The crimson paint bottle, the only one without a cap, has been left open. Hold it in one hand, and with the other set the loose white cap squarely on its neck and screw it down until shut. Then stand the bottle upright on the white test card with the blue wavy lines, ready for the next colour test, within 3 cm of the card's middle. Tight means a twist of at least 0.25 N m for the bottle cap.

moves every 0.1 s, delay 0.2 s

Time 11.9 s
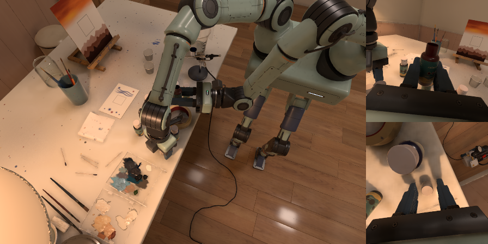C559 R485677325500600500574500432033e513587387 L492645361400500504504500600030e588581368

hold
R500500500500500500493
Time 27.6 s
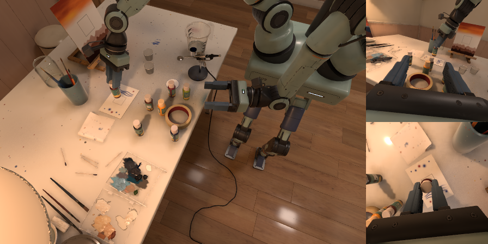C559 R438656380475593473427500568022e514563418 L520641359400500505505500600071e598569363

R501504500
hold
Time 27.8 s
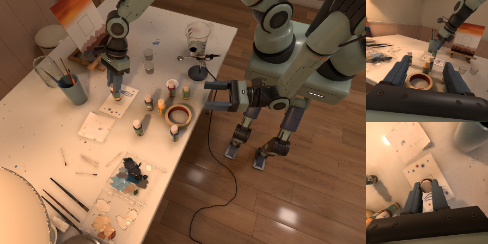C559 R438659380474593473427500568022e513565418 L520641359400500505505500600071e598569363

hold
hold
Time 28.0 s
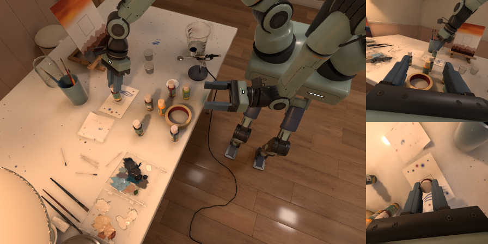C559 R438659380474593473427500568022e513565418 L520641359400500505505500600071e598569363

R500501500
R500503500
R500505500
R500506500
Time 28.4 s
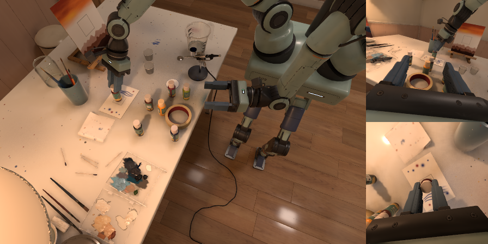C559 R438659380474593473427500568022e513565418 L520641359400500505505500600071e598569363

R500506500
R500505500
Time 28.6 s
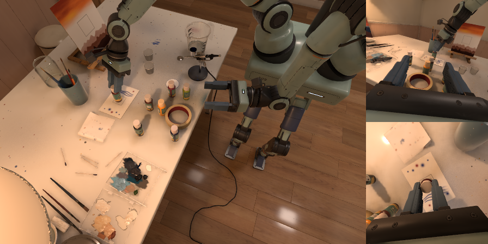C559 R438661380474593473427500568022e513566418 L520641359400500505505500600071e598569363

R500505500
R500500500
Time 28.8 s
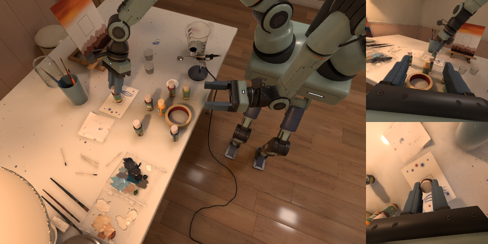C559 R438661380474593473427500568022e513566417 L520641359400500505505500600071e598569363

hold
hold
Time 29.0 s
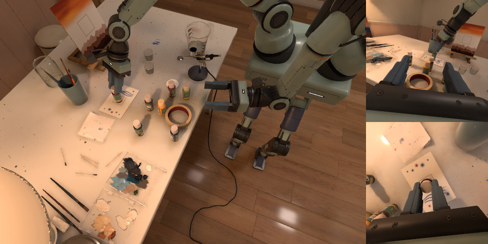C559 R438661380474593473427500568022e513566417 L520641359400500505505500600071e598569363

hold
hold
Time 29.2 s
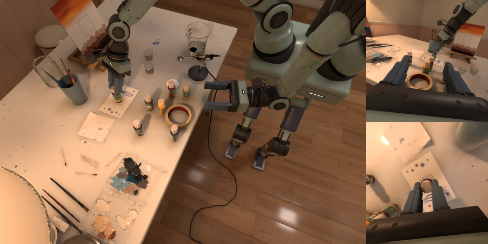C559 R438661380474593473427500568022e513566417 L520641359400500505505500600071e598569363

hold
R500500500500501500520
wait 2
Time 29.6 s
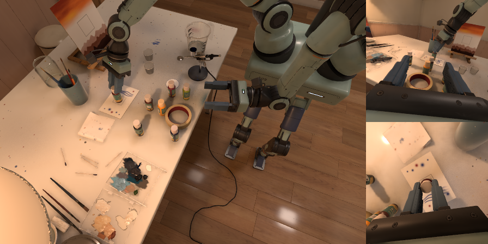C559 R438661380474593473427500568022e513566417 L520641359400500505505500600071e598569363

hold
R501495501500500500507
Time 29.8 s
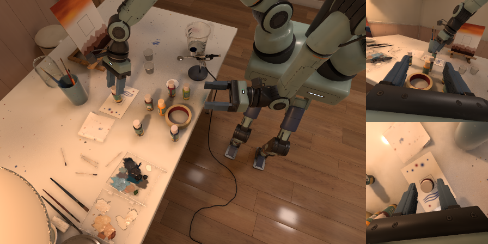C559 R439661380474593473427500569042e513566417 L520641359400500505505500600071e598569363

R502487502
R505475505500500500513
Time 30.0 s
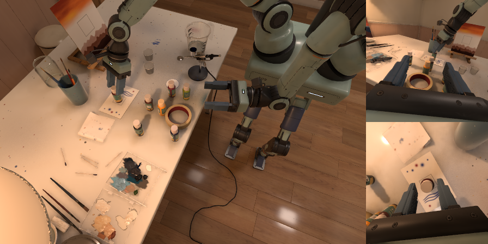C559 R439661380474593473427500569049e513566417 L520641359400500505505500600071e598569363

R508462508
R510453510500500500513
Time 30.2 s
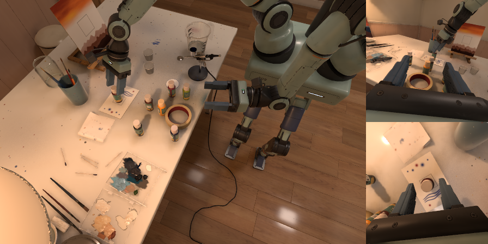C559 R439659381474593473427500569049e514565418 L520641359400500505505500600071e598569363

R511450511
R510456510500500500505
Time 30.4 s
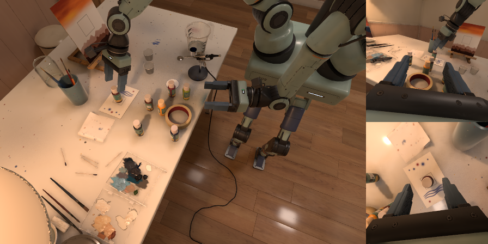C559 R440652382474593473427500569075e518558419 L520641359400500505505500600071e598569363

R508466508
R505478505
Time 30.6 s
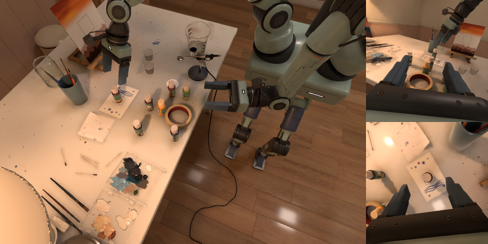C559 R442643384474593473427500569080e523554420 L520641359400500505505500600071e598569363

R502489503
hold
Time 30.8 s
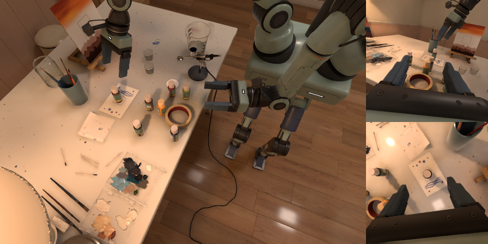C559 R443638385474593473428499569080e524553421 L520641359400500505505500600071e598569363

hold
R500500500
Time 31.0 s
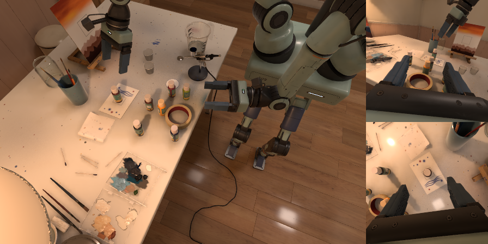C559 R444635386474593473427500569080e525551421 L520641359400500505505500600071e598569363

hold
hold
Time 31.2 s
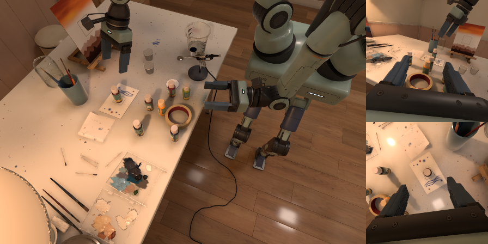C559 R444635386474593473428500569080e525551421 L520641359400500505505500600071e598569363

hold
hold
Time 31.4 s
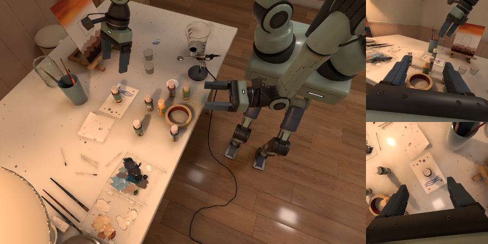C559 R444635386474593473428500569080e525551421 L520641359400500505505500600071e598569363

hold
hold
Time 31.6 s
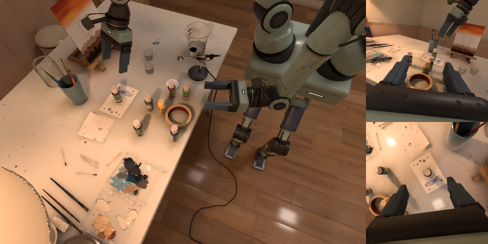C559 R444635386474593473427500569080e526551421 L520641359400500505505500600071e598569363

hold
hold
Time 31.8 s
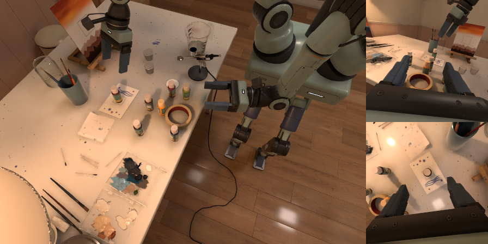C559 R444635386474593473427500569080e526551421 L520641359400500505505500600071e598569363

done
